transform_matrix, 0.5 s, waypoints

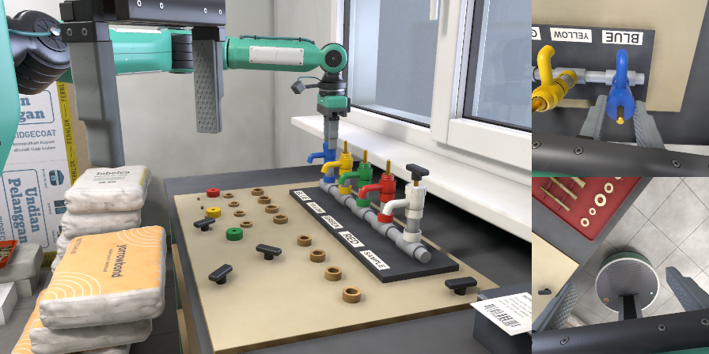R 557 -39 344, 0 0 -100, 0 -100 0, 110. L 438 789 159, 0 0 -100, -54 84 0, 33. Base. Camera 760 -305 403, -40 87 -28, 91 41 -2
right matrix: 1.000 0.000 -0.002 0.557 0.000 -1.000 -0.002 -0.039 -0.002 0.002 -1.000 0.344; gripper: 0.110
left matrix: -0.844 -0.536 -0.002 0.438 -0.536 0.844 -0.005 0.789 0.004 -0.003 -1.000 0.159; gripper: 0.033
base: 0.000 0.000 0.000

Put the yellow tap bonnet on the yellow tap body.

right matrix: 1.000 0.000 -0.003 0.557 0.000 -1.000 -0.003 -0.038 -0.003 0.003 -1.000 0.344
left matrix: -0.854 -0.521 -0.003 0.437 -0.521 0.854 -0.006 0.789 0.006 -0.004 -1.000 0.166; gripper: 0.043
